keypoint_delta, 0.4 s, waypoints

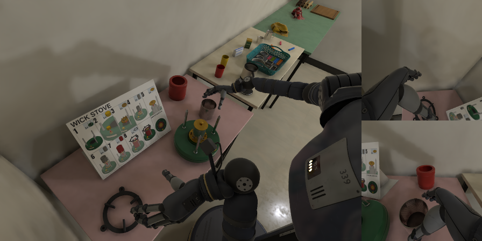R 253 762 781, -47 76 -44, -68 0 73, 96, tips 15 -12 123, 21 104 125, 4 106 125, -13 107 121, -28 104 103. L -25 486 165, -64 64 42, 54 0 84, 96, tips 15 12 123, 21 -106 124, 4 -106 125, -13 -107 122, -28 -104 102. Camera 1621, 7 77 63, 100 -10 0

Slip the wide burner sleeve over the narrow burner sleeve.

R485524486t500500500i500502499m500500500r500500500l500501500 L500500500
